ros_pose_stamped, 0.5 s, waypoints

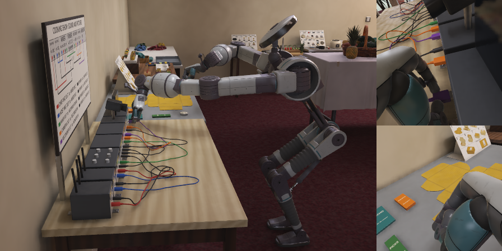R 683 -311 182, 54 30 -79, 50 -87 1, 0, tips 30 54 100, 26 60 154, 9 54 93. L 1001 65 35, 29 6 -95, 18 -98 -1, 3, tips 23 -43 133, 27 -78 136, 9 -56 79. Base. Camera 864 2250 702, -8 -95 -30, -100 8 0
right_pose: {position: {x: 0.6827, y: -0.3107, z: 0.1823}, orientation: {x: -0.914, y: -0.244, z: -0.314, w: 0.081}}
right_gripper: {position: 0.0000}
right_thumb: {thumb_x: 0.0298, thumb_y: 0.0544, thumb_z: 0.1000}
right_index: {index_x: 0.0257, index_y: 0.0600, index_z: 0.1538}
right_middle: {middle_x: 0.0088, middle_y: 0.0542, middle_z: 0.0934}
left_pose: {position: {x: 1.0008, y: 0.0649, z: 0.0345}, orientation: {x: -0.985, y: -0.087, z: -0.149, w: 0.019}}
left_gripper: {position: 0.0035}
left_thumb: {thumb_x: 0.0235, thumb_y: -0.0427, thumb_z: 0.1327}
left_index: {index_x: 0.0265, index_y: -0.0775, index_z: 0.1357}
left_middle: {middle_x: 0.0087, middle_y: -0.0555, middle_z: 0.0785}
base: {forward: 0.0000, left: 0.0000, turn_left: 0.000}

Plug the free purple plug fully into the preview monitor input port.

right_pose: {position: {x: 0.6832, y: -0.3112, z: 0.1819}, orientation: {x: -0.914, y: -0.243, z: -0.314, w: 0.081}}
right_thumb: {thumb_x: 0.0300, thumb_y: 0.0553, thumb_z: 0.1000}
right_index: {index_x: 0.0253, index_y: 0.0604, index_z: 0.1540}
right_middle: {middle_x: 0.0088, middle_y: 0.0542, middle_z: 0.0933}
left_pose: {position: {x: 1.0076, y: 0.0647, z: 0.0329}, orientation: {x: -0.983, y: -0.107, z: -0.147, w: 0.025}}
left_gripper: {position: 0.0000}
left_thumb: {thumb_x: 0.0273, thumb_y: -0.0589, thumb_z: 0.1244}
left_index: {index_x: 0.0301, index_y: -0.0598, index_z: 0.1267}
left_middle: {middle_x: 0.0087, middle_y: -0.0555, middle_z: 0.0777}
base: {forward: 0.0001, left: 0.0000, turn_left: 0.000}
